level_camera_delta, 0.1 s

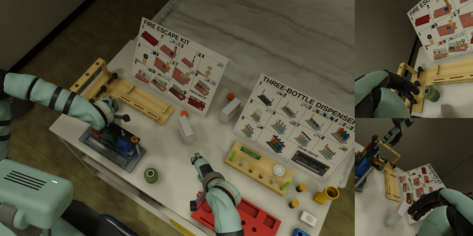R 68 928 282, -6 98 20, -29 -21 93, 40, tips 13 13 105, 20 65 106, 5 65 105. L -243 954 504, 0 100 1, 21 1 -98, 48, tips 13 -9 105, 21 -69 106, 6 -70 105. Base. Camera 1192, 0 89 45, 100 0 0

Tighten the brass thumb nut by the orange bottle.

R500500500t500500500i500501500 L500500500500500500501t500500500i500500500m500501500 B492554500
